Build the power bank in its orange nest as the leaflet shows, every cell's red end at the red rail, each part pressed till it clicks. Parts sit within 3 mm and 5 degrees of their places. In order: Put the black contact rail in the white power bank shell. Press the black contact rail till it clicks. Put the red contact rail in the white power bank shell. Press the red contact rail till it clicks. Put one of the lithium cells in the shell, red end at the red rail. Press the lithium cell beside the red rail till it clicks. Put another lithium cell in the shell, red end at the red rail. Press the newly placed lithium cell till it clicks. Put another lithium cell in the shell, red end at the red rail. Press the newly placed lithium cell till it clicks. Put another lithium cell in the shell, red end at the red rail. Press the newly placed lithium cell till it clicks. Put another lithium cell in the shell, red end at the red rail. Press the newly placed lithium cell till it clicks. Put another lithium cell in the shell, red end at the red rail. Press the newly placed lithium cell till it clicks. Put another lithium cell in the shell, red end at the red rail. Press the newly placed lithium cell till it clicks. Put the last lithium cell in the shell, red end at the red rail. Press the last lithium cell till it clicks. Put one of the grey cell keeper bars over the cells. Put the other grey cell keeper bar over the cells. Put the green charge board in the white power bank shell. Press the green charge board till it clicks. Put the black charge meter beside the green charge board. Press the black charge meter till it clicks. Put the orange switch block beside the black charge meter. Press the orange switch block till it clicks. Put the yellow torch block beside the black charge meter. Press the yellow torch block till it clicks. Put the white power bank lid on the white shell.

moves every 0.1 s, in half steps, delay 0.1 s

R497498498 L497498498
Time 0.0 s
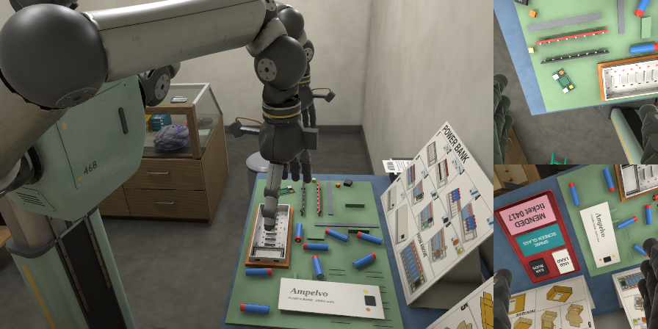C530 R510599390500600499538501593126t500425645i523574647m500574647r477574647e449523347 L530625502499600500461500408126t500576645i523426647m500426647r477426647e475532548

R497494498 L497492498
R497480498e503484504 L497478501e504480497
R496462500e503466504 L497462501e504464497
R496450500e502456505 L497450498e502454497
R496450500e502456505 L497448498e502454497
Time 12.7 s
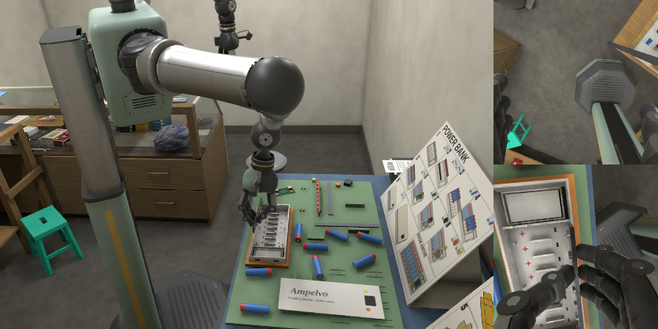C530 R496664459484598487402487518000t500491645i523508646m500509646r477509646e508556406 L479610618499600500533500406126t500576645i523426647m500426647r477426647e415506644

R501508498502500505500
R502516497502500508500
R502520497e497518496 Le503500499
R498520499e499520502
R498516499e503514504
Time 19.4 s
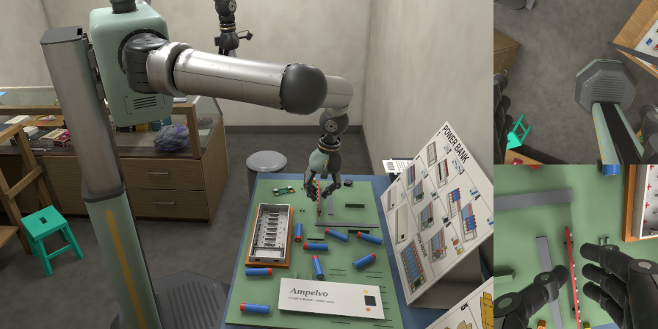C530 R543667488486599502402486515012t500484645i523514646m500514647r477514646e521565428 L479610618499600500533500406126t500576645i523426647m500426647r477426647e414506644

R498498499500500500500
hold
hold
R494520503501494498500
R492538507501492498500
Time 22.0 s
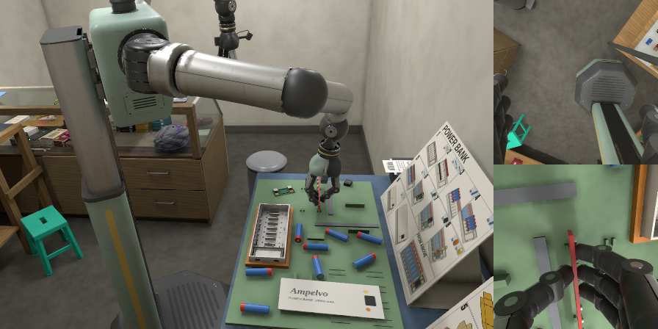C530 R543672490486599502402486515000t500490644i523507646m500508646r477508646e522568429 L479610618499600500533500406126t500576645i523426647m500426647r477426647e414506644

R456448451495500502500e484456459
R439466429492500502500e472474443
R433482419492500502500e465478439
R428494415492500502500e460478439
R431504418492500502500e460488444
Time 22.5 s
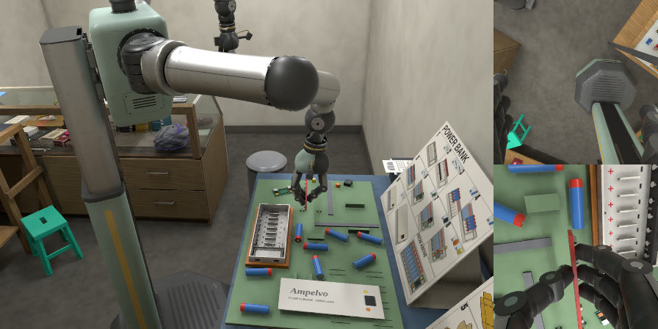C530 R532660475486599497402486516000t500490644i523507646m500507646r477508646e515558416 L478610618499600500533500406126t500576645i523426647m500426647r477426647e414506644

R432512421490500501500
R442514431492500502500
R458514452495500502500
R475508470496500500500
R487502486
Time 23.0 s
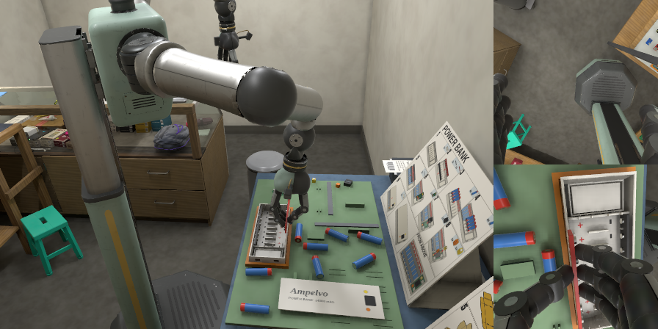C530 R516663455485598490402487517000t500490644i523507646m500507646r477508646e504558402 L478610618499600500533500406126t500576645i523426647m500426647r477426647e415506644

hold
R497498501499500502500
hold
hold
R496504500
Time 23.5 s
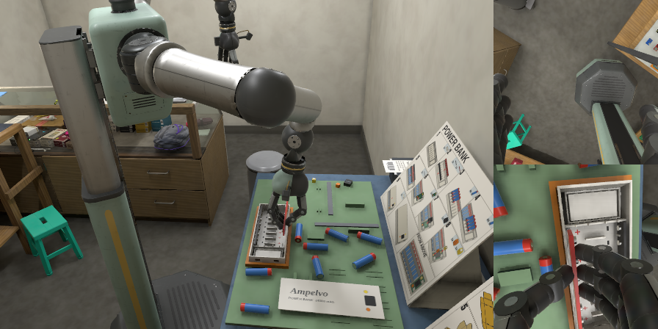C530 R515664454484598489402486517000t500490644i523507646m500507646r477508646e504558402 L479610618499600500533500406126t500576645i523426647m500426647r477426647e415506644

R493510501
R495516502
R497518501
R497516501
R497512501
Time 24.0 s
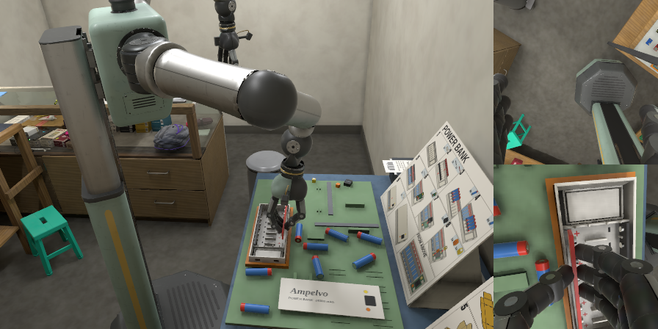C530 R514668454484598489402486517000t500490644i523507646m500507646r477508646e504560403 L478610618499600500533500406126t500576645i523426647m500426647r477426647e415506644

R498508499
R498504499
R500502500
R502502501
R502502501
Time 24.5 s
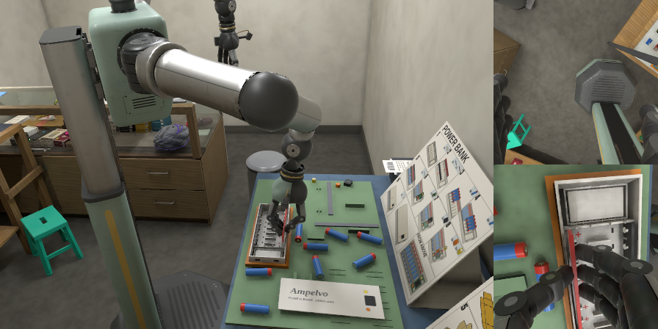C530 R514670454484598489402486517000t500490644i523507646m500507646r477508646e505561403 L478610618499600500533500406126t500576645i523426647m500426647r477426647e415506644

R500504500
R497506501
R497506501
R498502503
Ri500497499m500495498
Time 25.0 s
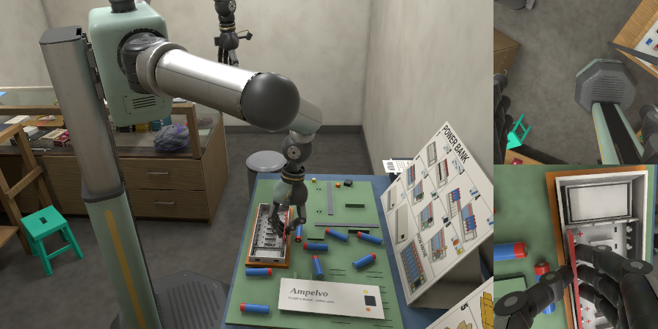C530 R515671455484598489402486517000t500490644i523507646m500507646r477508646e506561404 L478610618499600500533500406126t500576645i523426647m500426647r477426647e415506644

R498498503
hold
hold
Rt500505498i500498499m500497498r500497499
R498500499t500502500i500499500m500499500r500499500
Rt500499500i500501500m500501500r500501500
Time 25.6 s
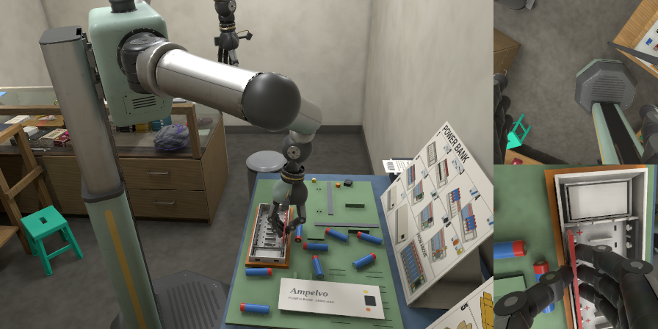C530 R515671455484598489402486517000t500490644i523507646m500507646r477508646e506561404 L478610618499600500533500406126t500576645i523426647m500426647r477426647e415506644

hold
Rt500499500i500501500m500501500r500501500
Ri500501500m500501500r500501500
R497494501t500497500i500503500m500503500r500503500
R499490502498506499500i500503500
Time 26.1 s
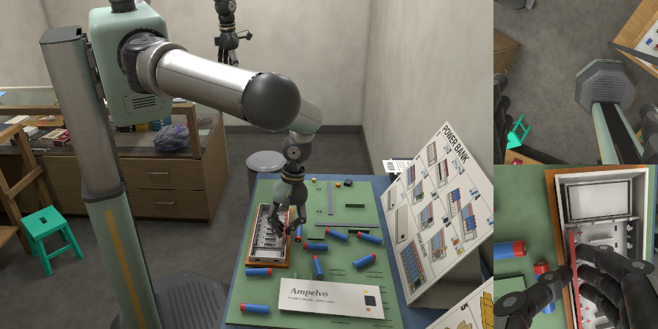C530 R515671455484598489402486517003t500488645i523509646m500509646r477509647e506561404 L478610618499600500533500406126t500576645i523426647m500426647r477426647e415506644

R499492506497530498500i500504500m500504500r500504500
R499496511496556495500
R499498511495566493500t500499500e500500500
R499498511495570493500
R500498512495568493500t500499500i500501500m500501500
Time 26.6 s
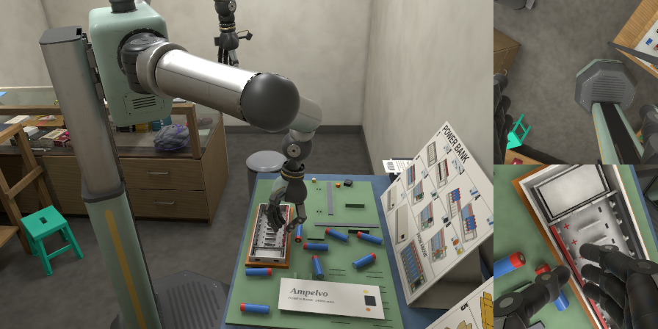C530 R515670457484598492417491555010t500485645i523513646m500513646r477513647e506561404 L478610618499600500533500406126t500576645i523426647m500426647r477426647e415506644

R498500512496568491500
R498500512497568489500
R498498512497570489500
R499498511498568487500
R498498512498566487500e495498493
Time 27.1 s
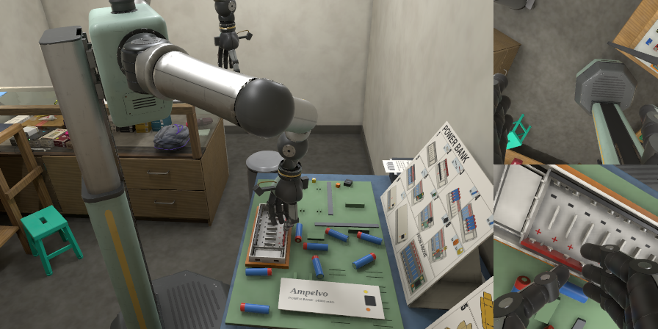C530 R515670461490599498466499594011t500484645i523514646m500514646r477514647e503563401 L478610618499600500533500406126t500576645i523426647m500426647r477426647e415506644

R496498511500562488500e497500501
R499498511500554488500e498502499
R498500508500538491500e500502500
R498500503500522496500
R497506501499510497500
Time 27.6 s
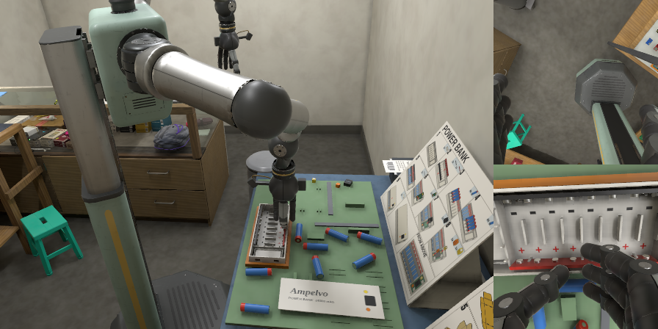C530 R515670463499600500512500599011t500484645i523514646m500514646r477514647e502563400 L478610618499600500533500406126t500576645i523426647m500426647r477426647e415506644

R498514499
R498514499
R497510501
R497508501
R498508499
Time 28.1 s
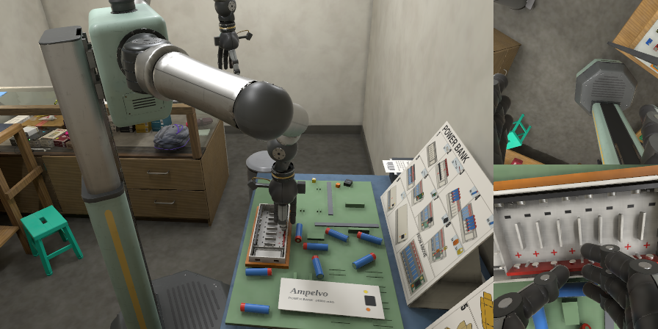C530 R515673463500600499515501599011t500484644i523514646m500514646r477514647e503564401 L478610618499600500533500406126t500576645i523426647m500426647r477426647e415506644

hold
R498508499t500500501
Rm500501501
hold
R499506497t500497501i500503500m500503501r500503500
R509486491502496501500t500493501i500506500m500508501r500506500
R524466481502490501500t500491501i500506500m500510501r500506500
R550462464501482498500m500506500
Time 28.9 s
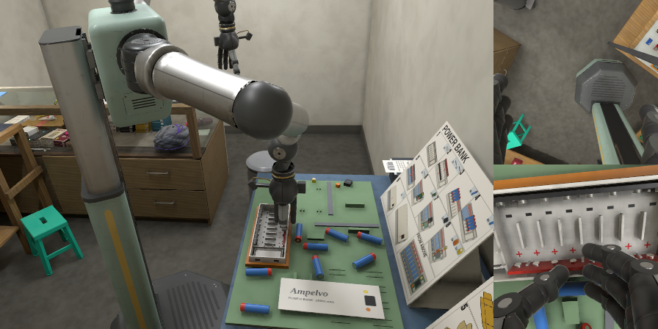C530 R516672463499600499514501599015t500483645i523516646m500516647r477516647e502564401 L478610618499600500533500406126t500576645i523426647m500426647r477426647e415506644

R568470448501474498500t500497500m500501500
R579480441500468500500t500500499r500501500
R583486441500468500500
R582494443500468500500
R580500442500468500500e511492509
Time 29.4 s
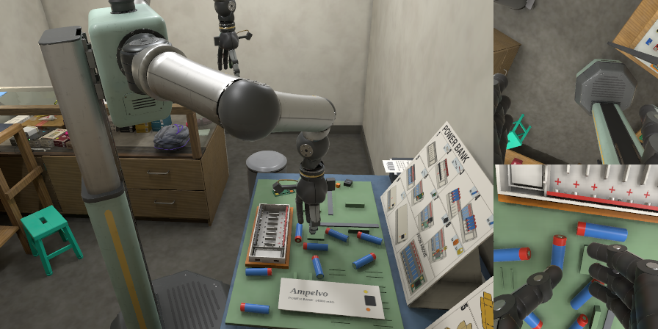C530 R532665452500600500493500600026t500477645i523520646m500521647r477520647e497561396 L478610618499600500533500406126t500576645i523426647m500426647r477426647e415506644

R579506443501468498500e517492514
R579510443499470497500
R570512447498472499500
R559512455498476499500
R541508468499482497500
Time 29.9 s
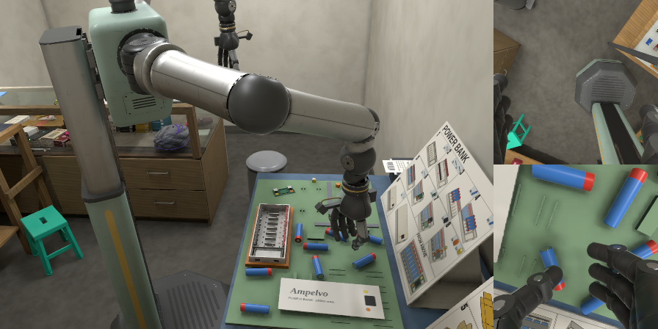C530 R556667435499600500463500593025t500478645i523520646m500521647r477520647e501560400 L478610618499600500533500406126t500576645i523426647m500426647r477426647e415506644

R525504480499488497500
R509500491
hold
hold
hold
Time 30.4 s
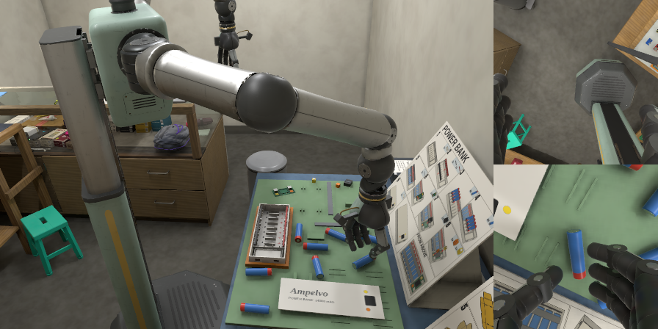C530 R563669430500600500454500589025t500478645i523520646m500521647r477520647e504560402 L478610618499600500533500406126t500576645i523426647m500426647r477426647e415506644

hold
hold
hold
R496498503
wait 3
R497518501499496502500
R495538502501494503500
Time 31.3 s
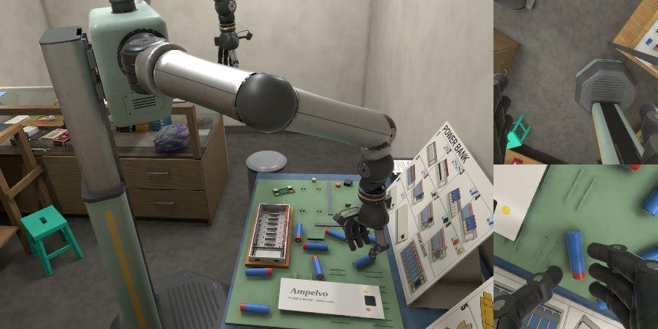C530 R562669430500600500454500589025t500478645i523520646m500521647r477520647e504560402 L478610618499600500533500406126t500576645i523426647m500426647r477426647e415506644

R495538502501496503500
R497526501
R497516501
R496508500
R497502501
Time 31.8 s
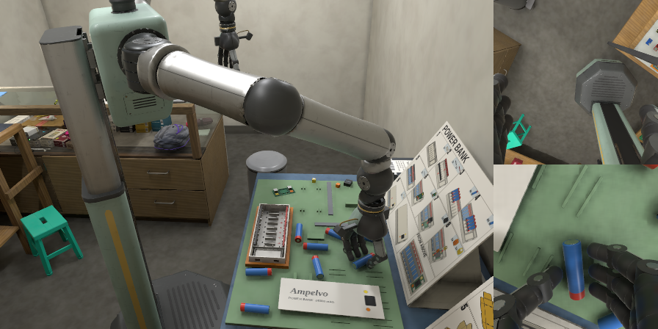C530 R562677430498600500452499588025t500478645i523520646m500521647r477520647e506564405 L479610618499600500533500406126t500576645i523426647m500426647r477426647e415506644

hold
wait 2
R499498502498498499500t500503500i500497500m500496499r500496500
R497500501t500504500i500495500m500494499r500495500
R497500501498500499500m500494500r500495500
Rt500504500i500495500m500495500r500495500
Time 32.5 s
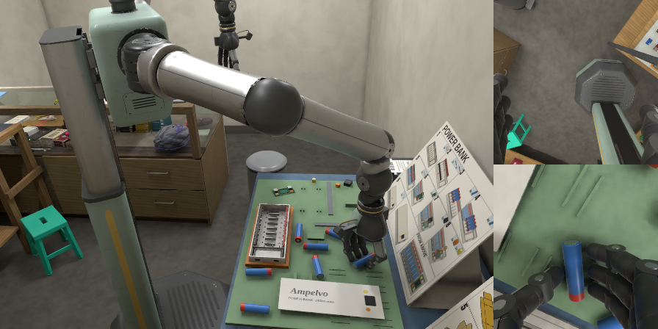C530 R562678431499600499451500587021t500479645i523518647m500518646r477518647e506564405 L479610618499600500533500406126t500576645i523426647m500426647r477426647e415506644

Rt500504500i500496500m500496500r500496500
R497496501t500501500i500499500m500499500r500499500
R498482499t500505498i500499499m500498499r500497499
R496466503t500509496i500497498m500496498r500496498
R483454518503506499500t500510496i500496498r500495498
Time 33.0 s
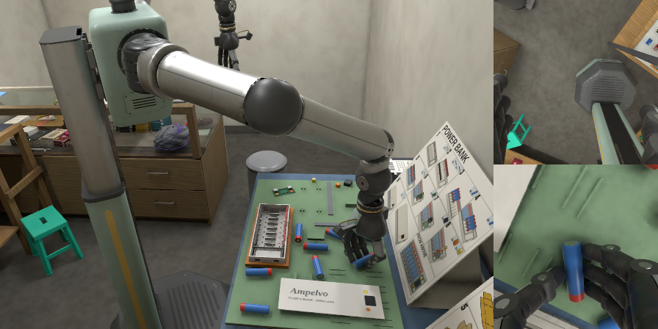C530 R562677430499600499452501587015t500481645i523515647m500515647r477515647e506564405 L479610618499600500533500406126t500576645i523426647m500426647r477426647e415506644

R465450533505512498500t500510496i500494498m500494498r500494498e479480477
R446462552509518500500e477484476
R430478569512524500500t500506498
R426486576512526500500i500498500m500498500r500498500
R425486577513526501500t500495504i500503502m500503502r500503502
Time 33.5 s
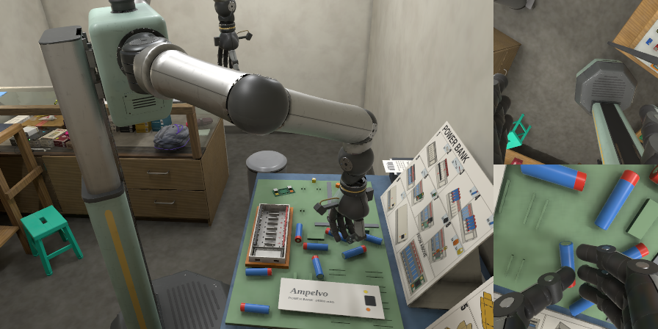C530 R551667441500600505463496593001t500491641i523509645m500509645r477509645e499560398 L478610618499600500533500406126t500576645i523426647m500426647r477426647e415506644

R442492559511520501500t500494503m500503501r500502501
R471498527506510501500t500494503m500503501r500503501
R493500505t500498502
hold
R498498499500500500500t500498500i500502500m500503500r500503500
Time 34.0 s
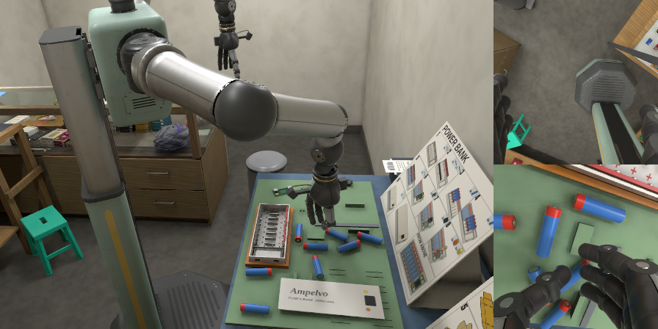C530 R540666453501599512477489597007t500486644i523512646m500512646r477511646e495561395 L478610618499600500533500406126t500576645i523426647m500426647r477426647e415506644

R490500492497512501500t500495500i500506500m500506500r500506500
R484500484494526503500t500492500i500508500m500508500r500508500
R480504478491532504500
R480506478489532503500
R481510480489530503500r500502500
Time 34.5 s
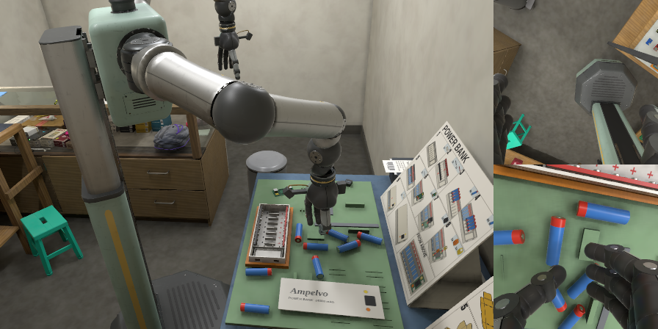C530 R538666451501600509490492599019t500481645i523518646m500518646r477517646e494561394 L478610618499600500533500406126t500576645i523426647m500426647r477426647e415506644

R485510482492528502500
R487508486495520502500
R490504490496512500500
R493500496497506501500
hold
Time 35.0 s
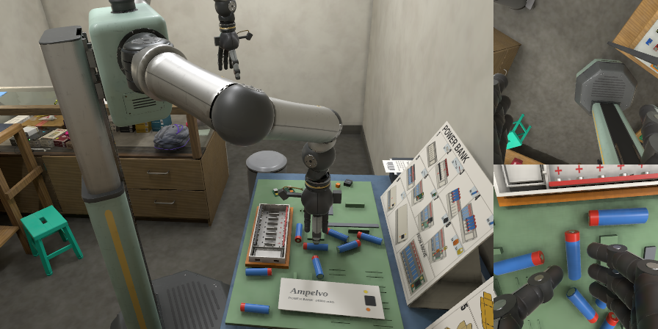C530 R534669445500600501514499599024t500478645i523520646m500520646r477520646e494562394 L479610618499600500533500406126t500576645i523426647m500426647r477426647e415506644

hold
R500520500499502497500
R500540500499504497500
R498540499
R500528500
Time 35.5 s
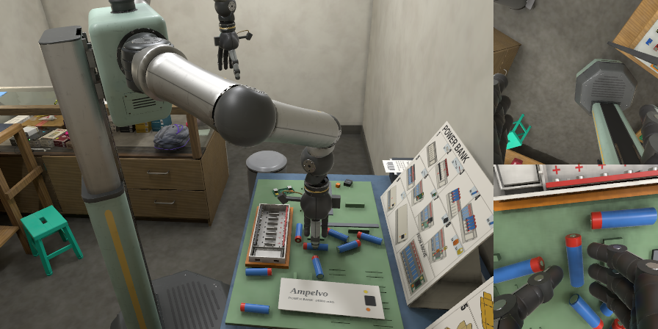C530 R534672445500600500517500599024t500478645i523520646m500520646r477520646e495563395 L478610618499600500533500406126t500576645i523426647m500426647r477426647e415506644

R497516501
R497510501
hold
hold
hold
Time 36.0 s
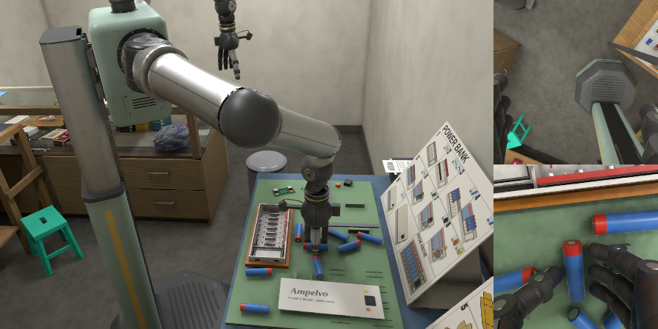C530 R534678445501600500517500599024t500478645i523520646m500520646r477520646e497565396 L478610618499600500533500406126t500576645i523426647m500426647r477426647e415506644

R497500501499502497500t500504500i500497500m500497500r500497500
R497502501t500505500i500495500m500496500r500495500
hold
Rt500506499i500495500m500496500r500495500
Rt500506499i500495500m500496500r500495500
R499500502m500496500r500499500
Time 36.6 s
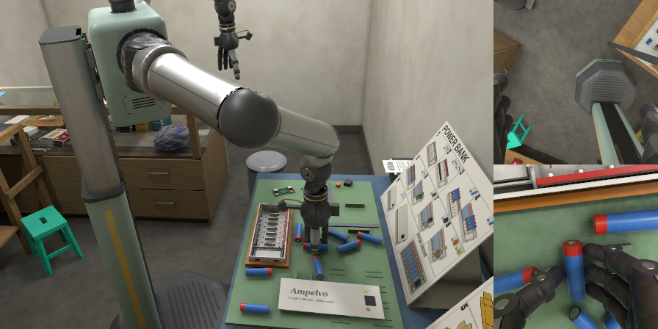C530 R534678445502600499518500598019t500480645i523516647m500517646r477516646e496565396 L478610618499600500533500406126t500576645i523426647m500426647r477426647e415506644

R499488502t500504498i500499499m500500499r500499499
R497472501500498500500t500508497i500497499m500498499r500497499
R494456506501490498500t500511496i500495498m500496498r500494498
R491452513503476499500t500510496
R485466519505454498500i500494498m500495499r500493498
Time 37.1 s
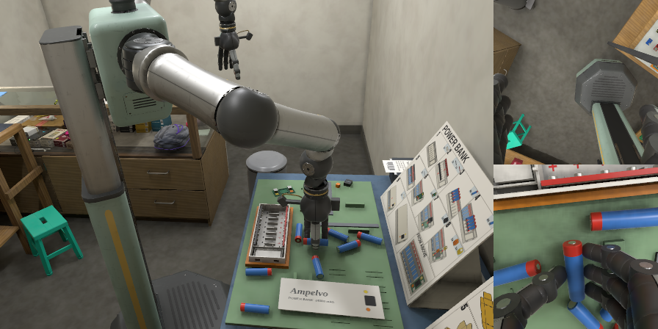C530 R534673446502600500515500599014t500483645i523515647m500515646r477515647e495563394 L479610618499600500533500406126t500576645i523426647m500426647r477426647e415506644

R481480526506436497500e498490499
R479490530506430497500
R480490532506426494500m500495498
R478492531506426494500
R478492531506426494500
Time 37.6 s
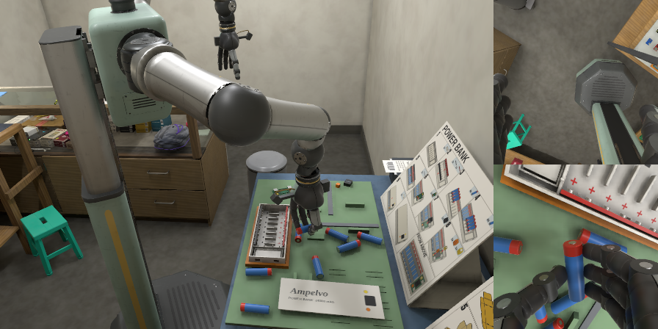C530 R530668452503600506466496594014t500483644i523515647m500515646r477514647e492561393 L478610618499600500533500406126t500576645i523426647m500426647r477426647e415506644

R478492531507428492500
R478494531508428490500
R478494531506426490500
R478496531504428489500
R480498532507426488500
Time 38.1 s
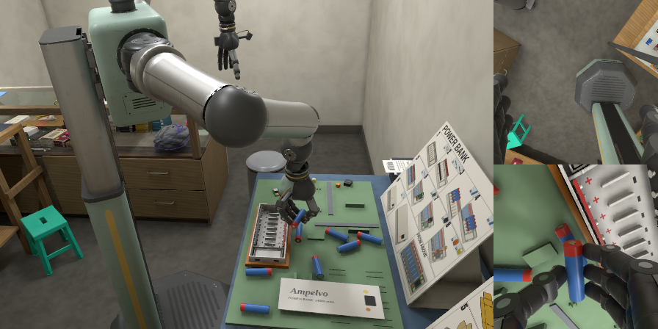C530 R525666461503599513414496550013t500483644i523515647m500515646r477514647e491562392 L478610618499600500533500406126t500576645i523426647m500426647r477426647e415506644

R478500531509426487500
R479500530509430487500e502496501
R479500530510428485500
R481502531509428484500
R479506530507430483500
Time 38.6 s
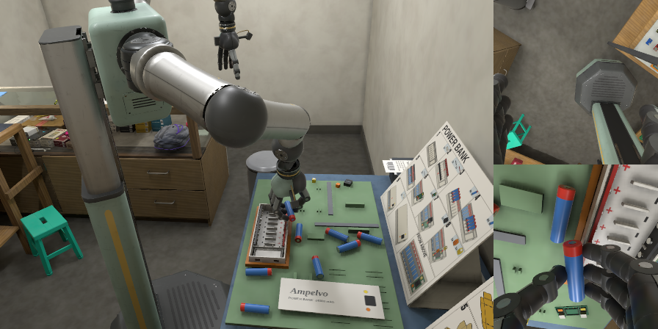C530 R519666469503597523401506484013t500483644i523515647m500515646r477514647e491562392 L478610618499600500533500406126t500576645i523426647m500426647r477426647e415506644

R478506531506428481500
R478506531504428480500
R477506533504428477500
R478506531502432476500e521502516
R480504528500438475500
